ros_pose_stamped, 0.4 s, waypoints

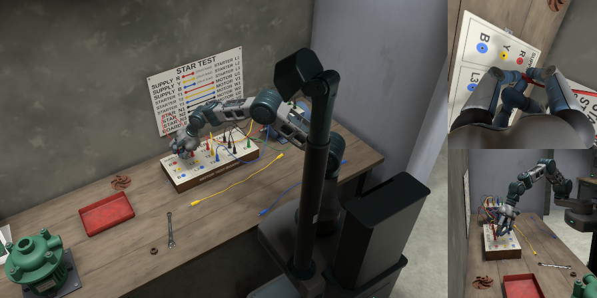R 675 245 886, 41 26 -87, 87 -38 30, 0, tips 0 -16 157, 23 0 161, 0 -24 98, 1 0 146. Base. Camera -532 624 2006, 67 -32 -67, -49 -87 -7
pose: {position: {x: 0.6750, y: 0.2455, z: 0.8865}, orientation: {x: 0.792, y: 0.556, z: 0.251, w: 0.013}}
gripper: {position: 0.0000}
thumb: {thumb_x: 0.0000, thumb_y: -0.0156, thumb_z: 0.1575}
index: {index_x: 0.0234, index_y: 0.0000, index_z: 0.1607}
middle: {middle_x: 0.0000, middle_y: -0.0237, middle_z: 0.0981}
ring: {ring_x: 0.0014, ring_y: 0.0000, ring_z: 0.1459}
base: {forward: 0.0000, left: 0.0000, turn_left: 0.000}

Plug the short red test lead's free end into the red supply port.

pose: {position: {x: 0.6743, y: 0.2456, z: 0.8837}, orientation: {x: 0.792, y: 0.556, z: 0.252, w: 0.012}}
thumb: {thumb_x: 0.0000, thumb_y: -0.0162, thumb_z: 0.1563}
index: {index_x: 0.0056, index_y: 0.0000, index_z: 0.1531}
middle: {middle_x: 0.0000, middle_y: -0.0239, middle_z: 0.0979}
ring: {ring_x: 0.0087, ring_y: 0.0000, ring_z: 0.1413}
base: {forward: 0.0000, left: 0.0000, turn_left: 0.001}
